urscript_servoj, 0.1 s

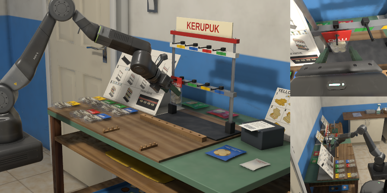R joints 32 43 68 47 33 -63, 684 -334 141, 77 -1 -64, -1 -100 0, 67. Torso joints 392. Base. Camera -591 -1712 617, 61 75 -26, 78 -63 1
servoj([0.5522, 0.7430, 1.1838, 0.8151, 0.5717, -1.0989])
rq_move(99)
set_torso([0.392])
set_base([0.000, 0.000, 0.0000])

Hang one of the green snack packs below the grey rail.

servoj([0.5750, 0.6899, 1.2665, 0.8400, 0.5717, -1.1481])
rq_move(78)
